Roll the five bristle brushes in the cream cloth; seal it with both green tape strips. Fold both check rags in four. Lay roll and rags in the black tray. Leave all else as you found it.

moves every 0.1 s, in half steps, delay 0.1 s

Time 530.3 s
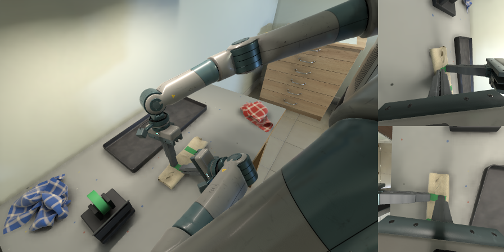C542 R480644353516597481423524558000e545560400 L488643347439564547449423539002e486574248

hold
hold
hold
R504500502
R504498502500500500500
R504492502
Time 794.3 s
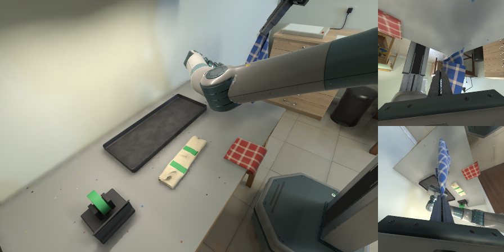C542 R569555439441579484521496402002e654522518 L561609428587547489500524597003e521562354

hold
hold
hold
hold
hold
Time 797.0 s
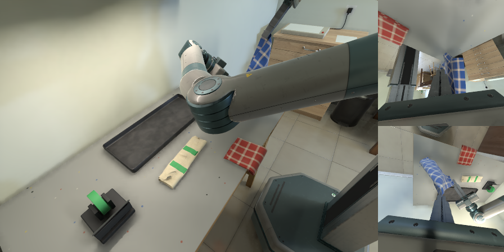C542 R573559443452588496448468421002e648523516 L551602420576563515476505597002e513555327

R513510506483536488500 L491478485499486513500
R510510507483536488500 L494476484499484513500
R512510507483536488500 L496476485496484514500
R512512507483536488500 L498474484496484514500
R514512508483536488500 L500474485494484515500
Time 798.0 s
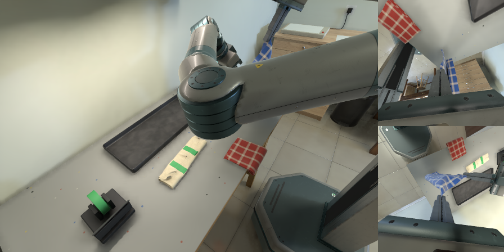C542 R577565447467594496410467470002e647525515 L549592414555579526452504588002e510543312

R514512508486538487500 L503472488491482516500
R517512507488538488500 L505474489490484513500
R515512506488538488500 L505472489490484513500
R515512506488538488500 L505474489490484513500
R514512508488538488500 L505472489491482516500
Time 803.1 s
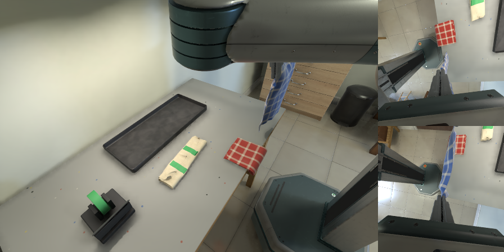C542 R609576437505596474420520556002e656534518 L573576390524597499424520562002e507517322

R563540451484496487500 L563542451487502486500
R553552458488498488500 L553554458488502486500
R546562463490498489500 L546562463492502488500
R539570469493498491500 L539568469493502491500
R533574473495498491500 L533572473492502492500
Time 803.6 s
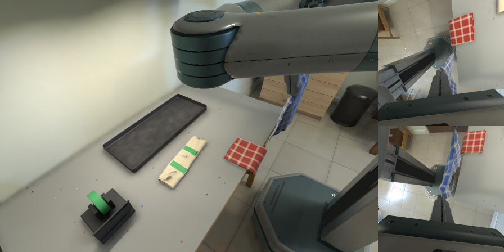C542 R621587428515593466421532552002e660542517 L585587380534594491427532560002e507525323

R529576478495498491500 L527576477493502495500
R526576481 L524578480493502495500
R522576483496498494500 L521578483495500496500e509554495
R520572485498498495500 L518572484495500496500
R516558489 L514558487
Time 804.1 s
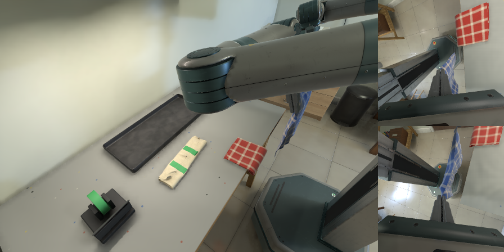C542 R627603424521590463422539550002e664555515 L590604376538591485429539559002e509539323

R510540491 L510540491
R506520496 L506520496500500500500
hold
hold
L501500498
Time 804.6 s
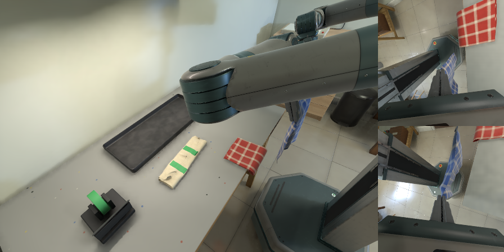C542 R629611423522590463423540549002e667561513 L592611375539591484430540559002e510545322

hold
hold
hold
hold
hold
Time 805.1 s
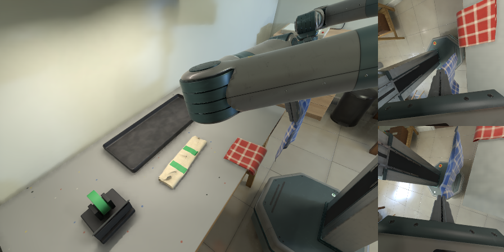C542 R629611423522590463423540549002e667561513 L592611375539591484430540559002e510545322

hold
hold
hold
hold
hold
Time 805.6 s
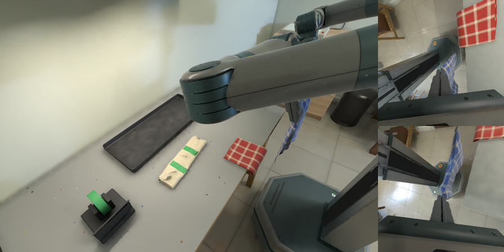C542 R629610423522590463423540549002e667561513 L592611375539591484430540559002e510545322

hold
hold
hold
hold
hold
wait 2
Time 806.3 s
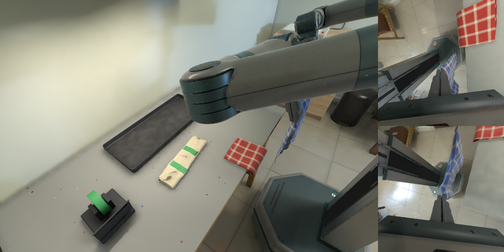C542 R628610423522590463423540549002e667561513 L592611375539591484430540559002e510545322

hold
R501506498501500498500 L501506498
R501516498 L501516498
R499534497 L499532497499500497500
R498548499499500497500e506520492 L497546497
R496558498 L494556498
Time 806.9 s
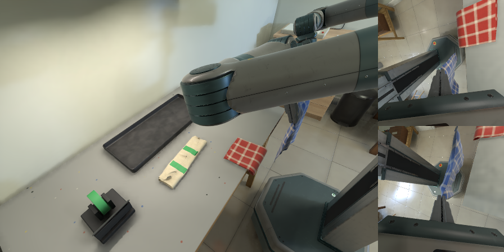C542 R628613423523590463423540550002e667562512 L592613375539591484430540559002e510547322

R495562502502500496500 L493562497498500499500
R495562502 L492564499
R491562505502500496500 L490564502498500499500
R488560508 L486560507498500499500
R484560513501500498500 L482558512
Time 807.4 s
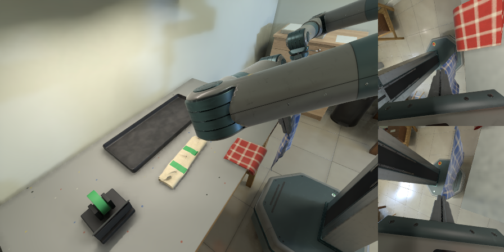C542 R627627424526589463424542549002e668568510 L590627375541590483431542558002e512554319

R476552520501500498500 L472552519497500501500
R468544528503500497500 L467544525497500501500
R460532533 L458532532
R454524537503500497500 L455524535499500502500
R451516538 L451516538499500502500
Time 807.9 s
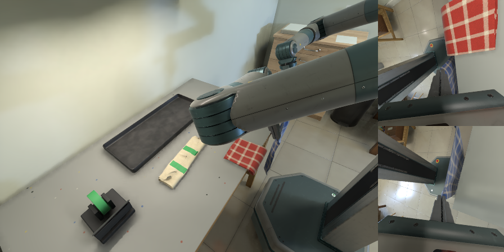C542 R621638428528589464425544550002e666572508 L584638379541589481431544558002e514559321

R450512540503500499500 L450510540e498490525
R450508540503500499500 L450506540499500502500e497488527
R450504540 L450504540e497488527
R450502540503500499500 L450504540
R450502540 L450504540
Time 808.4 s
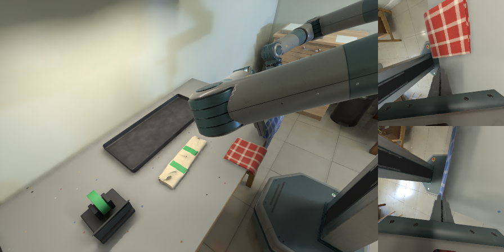C542 R610641437529589465426544550002e660571507 L573641387540589480431544557002e513557326

R448502539 L448502539
R448500541502500501500 L448500539
R448500541 L448500541
R450500540503500499500 L450500540
R450500540 L450500540
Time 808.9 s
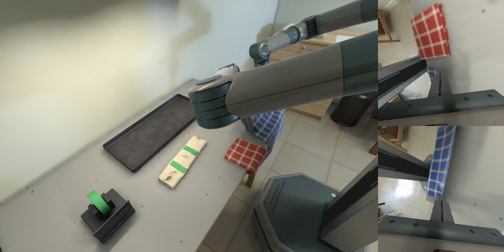C542 R598641445530589466426544551002e654569506 L561641396540589480431544557002e513556331

R450498540 L450498540
R450498540502500501500 L450498540e504490541
R450500540 L450498540
R450498540 L450498540
R449498541 L448498539
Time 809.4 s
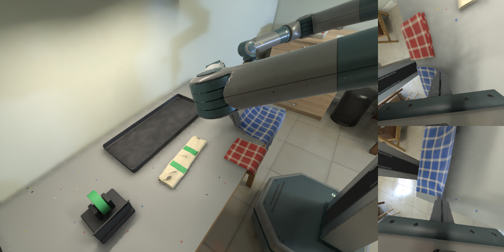C542 R587642454531589467426544551002e646567503 L549642405540589480431544557002e514554338

R448498539 L448498539
R448498539 L449498541
R450498540 L450500540
R449498541 L450500540
R450500540 L450498540
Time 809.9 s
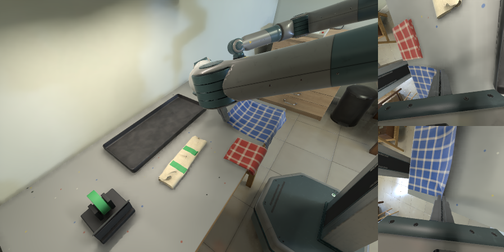C542 R575642463531589466426544551002e637565500 L538642414540589480431544557002e516554346

R450498540 L450498540
R451498538 L450498540
R454498537 L455498535e520492559
R464498528 L464498528e519494552
R476498520 L474496519
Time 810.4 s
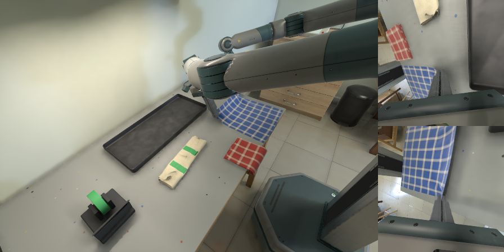C542 R564642471531589466426545551002e627562495 L527642422541589480431544557002e519554357

R489498510
R497498503
L501498498
hold
hold
R503498499
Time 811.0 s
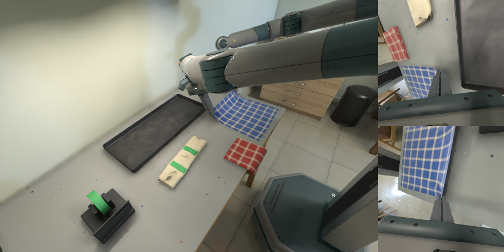C542 R560642474530589467426544551002e623561492 L523642425540590480431544557002e520553361

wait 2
R504492495502500501500 L504492495
R508484492503500503500 L508484492501500503500
R512470488504500506500 L512470488505500504500
R518458484505502509500 L518458484508500508500
R525450478504502511500 L523450477509498508500
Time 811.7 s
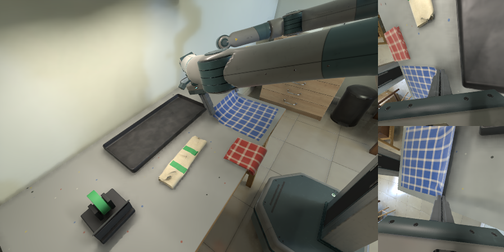C542 R561640473529590469425542552002e626560495 L524640424539590481430542558002e519552358

R529448473506502511500 L528448475511498509500
R532452470507502514500 L532452470511498509500
R535456469508502512500 L537458470510498511500
R539462469509502515500 L538462468510498513500e480472446
R542466468510502513500 L542466468512498514500e483474449
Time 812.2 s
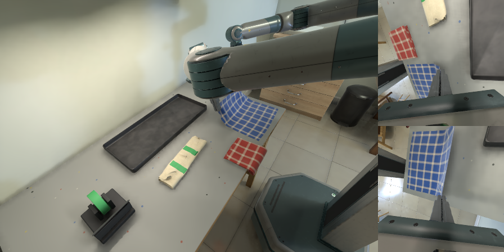C542 R567630468519594474422531555002e637557504 L530630419531594489426531560002e513546343

R545472467511502516500 L545470465512498514500e485478448
R545476465511502516500 L546476463513498514500e488484447
R546484463513502516500 L544484463513498514500
R547490461513502516500 L546492463513498516500
R547500461513502516500 L547500461513498516500
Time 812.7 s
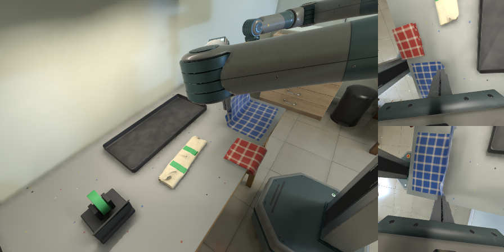C542 R576624461507598482420517558002e648555510 L539624412520598498422517561002e509541331

R548506464513502516500 L547506461513498516500
R548514464513502514500e534510508 L546512463513498516500
R546516463512502514500 L545518465511498516500
R544522464512502514500 L545522465512498514500
R543528466512502514500 L543526466510498513500
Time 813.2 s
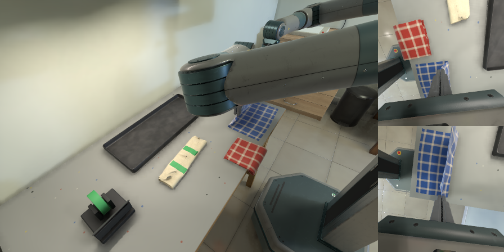C542 R586626453495599491420501560002e656557512 L549626404507599507420501560002e509543323

R542532468512502514500 L543532466510498513500
R542534468510502511500 L542536468509500515500
R539538469510502511500 L539538469507500514500
R539540469511500509500 L539538471508500512500
R537540470511500509500 L536540472508498512500
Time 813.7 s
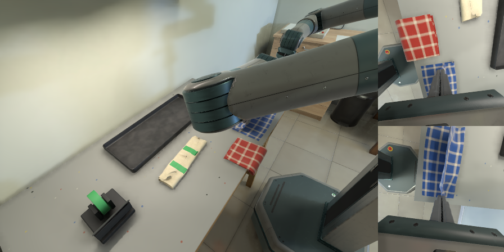C542 R595633447485599499422489561002e662565510 L558633397496599514420489559002e511551321

R537540470511500509500 L537542470508498512500
R536540472509502508500 L536540472506498511500e518546503
R533538473509502508500 L533538473506500511500
R527530479 L526530481505500509500
R518522484505500504500 L520522485501500507500
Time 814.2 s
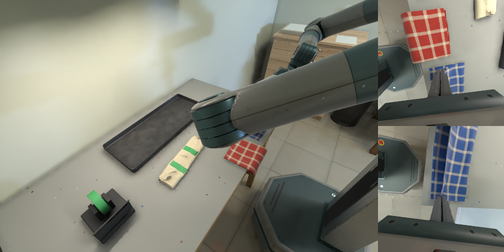C542 R603642441479597507423479560002e665574506 L565642392488597519421479557002e515561320

R510510491503500503500 L512510492
R503504497
L503500499500500500500
L501500498
hold
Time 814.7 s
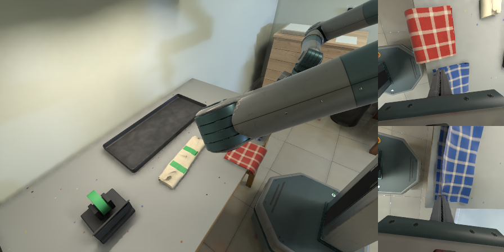C542 R605645439477597509424476560002e666578504 L568645390485597520422476557002e517565321

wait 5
L503500499
hold
hold
hold
R503500497500500500514 L503500497500500500514
R506500496500500500516 L504500495500500500516
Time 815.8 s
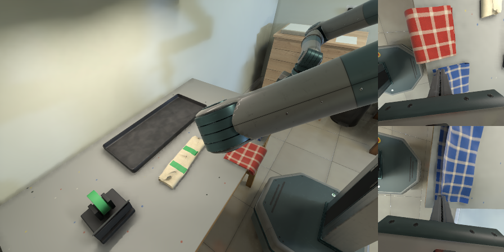C542 R605645439477597509424476560002e666578504 L568645390485597520422476557002e517565320

R509498495 L508498492
R511496494500500500509 L512498488500500500509
R516494489 L518496484
R521494487 L519494480
R522488483 L519488480
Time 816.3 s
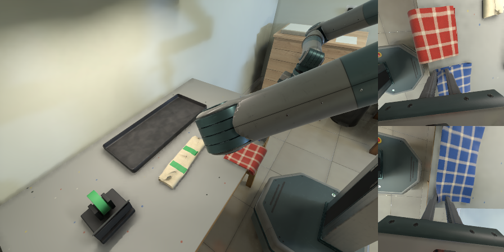C542 R607645438477597509424476560027e667578504 L570645388485597520422476557027e517566320

R522484485500500500503 L519484482502500501503
R517478486 L518478484
R516476489 L515476485
R511476490 L512478488
R509482493 L509482493
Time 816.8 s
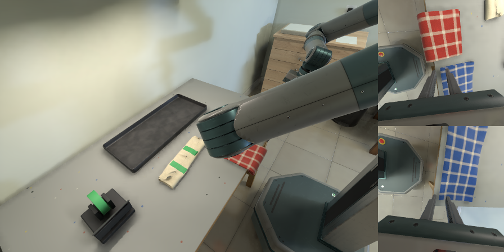C542 R611641435477597509424476560030e667579503 L574642384485597521422476557030e518567319

R506488496 L506488496
hold
hold
hold
R496494500499500497503 L494488498497500497500
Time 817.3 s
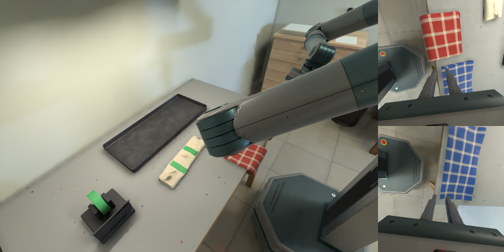C542 R612639435477597509424476560030e666579503 L575639383485597520422476557030e517567319

R491488501498500495511 L486476496493502491504
R481482503497500492500 L472460494491504485500
R477480503496498489508e463470510 L460452492493506482500e468412449
R470480504495498487500e458468510 L448448489495508481500
R467480505493500486509 L443450486497508481500
